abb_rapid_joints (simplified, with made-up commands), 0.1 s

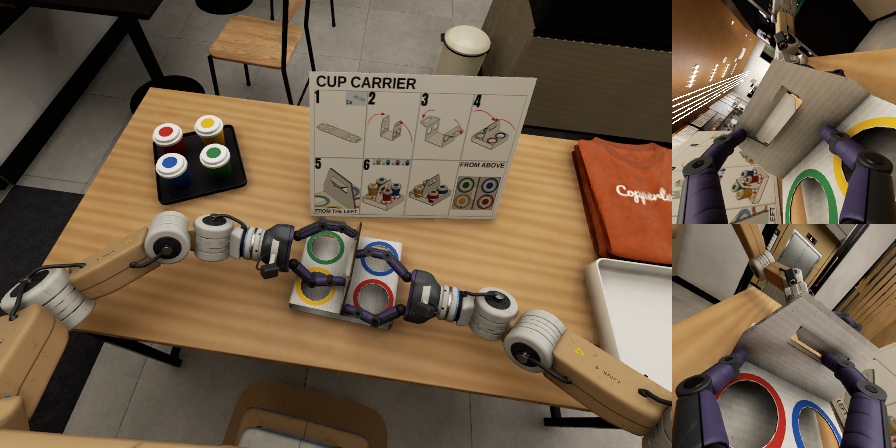R joints 77 47 -104 103 4 29 123, 405 -43 75, 5 99 -14, 84 3 54, 86, tips 0 -51 146, 0 51 146. L joints 53 34 -57 97 -32 18 89, 439 -12 94, 12 -98 -12, -60 2 -80, 86, tips 0 51 146, 0 -52 147. Torso joints 369. Base. Camera 179 -38 678, 49 8 -87, 22 -97 3
T_ROB_R: MoveAbsJ [77.5,47.4,-103.6,102.8,4.1,29.0,123.4], v10, fine, tool0;
T_ROB_R: g_MoveTo 85.9;
T_ROB_R: Set_thumb [0.0,-51.4,146.0];
T_ROB_R: Set_index [0.0,51.1,145.8];
T_ROB_L: MoveAbsJ [53.1,33.6,-57.2,97.3,-31.9,17.5,89.2], v10, fine, tool0;
T_ROB_L: g_MoveTo 85.7;
T_ROB_L: Set_thumb [0.0,50.7,145.8];
T_ROB_L: Set_index [0.0,-51.6,146.6];
Set_torso [369.2];
Set_base [0.0,0.0,0.0];

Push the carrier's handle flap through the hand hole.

T_ROB_R: MoveAbsJ [77.8,42.3,-103.0,94.3,2.6,40.2,124.2], v400, fine, tool0;
T_ROB_R: g_MoveTo 85.8;
T_ROB_R: Set_thumb [0.0,-51.5,146.0];
T_ROB_R: Set_index [0.0,51.4,147.0];
T_ROB_L: MoveAbsJ [52.5,32.9,-57.5,97.3,-31.5,17.3,89.0], v50, fine, tool0;
T_ROB_L: g_MoveTo 86.0;
T_ROB_L: Set_thumb [0.0,51.3,145.9];
T_ROB_L: Set_index [0.0,-51.4,146.2];
